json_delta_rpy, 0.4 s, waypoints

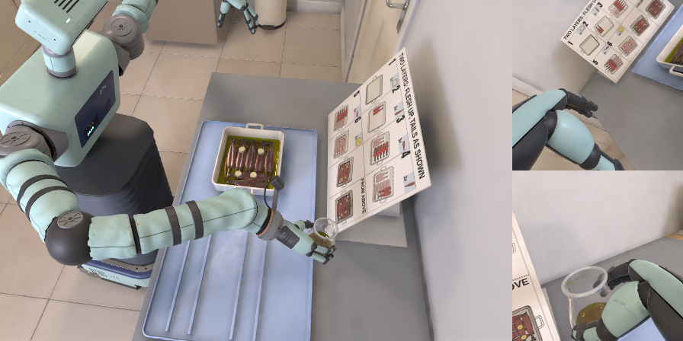R 779 -201 107, 53 55 -64, 72 -69 1, 53, tips 12 8 105, 17 73 105, 4 74 105. L 434 322 225, 0 0 -100, -100 0 0, 81, tips 13 10 103, 18 -89 104, 3 -90 105. Base. Camera 740 -571 827, -16 57 -81, 96 27 0

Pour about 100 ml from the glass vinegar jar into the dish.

{"right": {"position": {"x": 50.0, "y": -12.1, "z": -20.0}, "rotation": {"roll": 4.2, "pitch": -3.6, "yaw": -2.9}, "grip": 0.47, "thumb": {"thumb_x": 2.3, "thumb_y": 22.2, "thumb_z": -3.1}, "index": {"index_x": -0.9, "index_y": -14.9, "index_z": -1.0}, "middle": {"middle_x": 0.6, "middle_y": -7.8, "middle_z": -1.0}}, "left": {"position": {"x": -0.6, "y": 0.0, "z": -0.4}}, "base": {"forward": 0.1, "left": -0.1, "turn_left": 0.0}}
